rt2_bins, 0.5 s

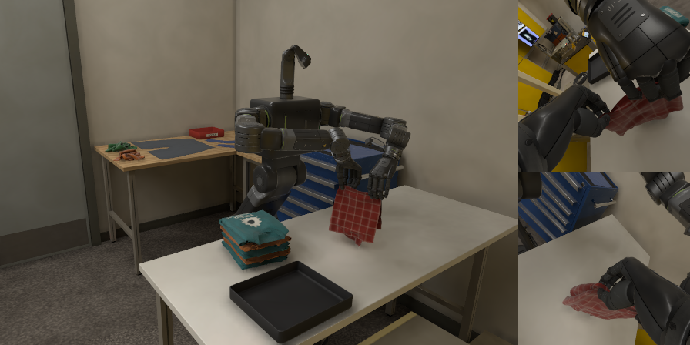R 396 -40 1012, 0 -2 -100, -22 98 -2, 0, tips 16 43 122, 21 57 125, 4 57 124, -12 54 122, -28 55 109. L 517 -8 1010, 0 -2 -100, -21 98 -2, 0, tips 17 -46 121, 21 -59 125, 4 -56 124, -13 -54 122, -28 -56 110. Base. Camera 1322 -1121 1482, -77 57 -29, 59 81 2

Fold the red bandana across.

0 127 165 116 121 126 114 253 128 128 128 128 128 128 128 128 128 128 128 128 128 128 128 128 160 114 121 126 113 255 128 128 128 128 128 128 128 128 128 128 128 128 128 128 128 128 128 128
